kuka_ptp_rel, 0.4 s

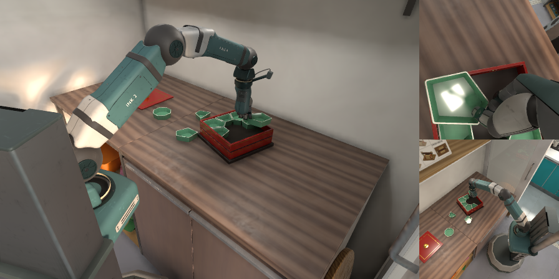R joints 30 47 66 69 158, 618 -325 128, 57 -7 -82, -81 12 -58, 0, tips 34 51 119, 21 50 122, 5 40 64. Torso joints 543. Base. Camera -333 -409 640, 81 20 -56, 25 -97 1

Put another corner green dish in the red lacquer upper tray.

PTP_REL {A1 -0.06, A2 0.79, A3 0.24, A4 -0.99, A5 0.06}
